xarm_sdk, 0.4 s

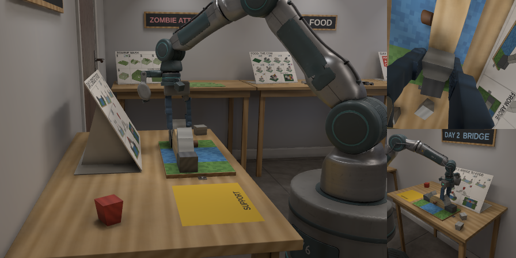R 242 -555 95, 4 12 -99, 92 -39 -1, 44. Camera 851 572 385, -51 -83 -23, -85 52 1
arm.set_servo_cartesian([241.9, -554.6, 95.3, -179.6, -7.5, 67.1])
arm.set_gripper_position(415)

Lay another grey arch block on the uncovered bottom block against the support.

arm.set_servo_cartesian([241.7, -555.2, 94.7, -179.7, -7.4, 67.1])
arm.set_gripper_position(557)
